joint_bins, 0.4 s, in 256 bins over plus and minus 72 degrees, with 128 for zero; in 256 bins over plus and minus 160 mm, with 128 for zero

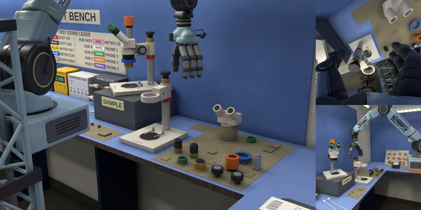R joints -17 39 -32 89 21 59 103, 782 -52 290, -2 -2 -100, -54 -84 3, 128, tips 0 -78 176, 30 74 178, 0 73 178, -30 75 178. Torso joints 625. Base. Camera -526 -855 599, 78 56 -29, 58 -82 -2

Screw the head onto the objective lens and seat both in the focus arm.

147 140 137 116 127 125 95 177 128 135 128 128 120 128 128 120 128 128 120 128 128 128 128 128
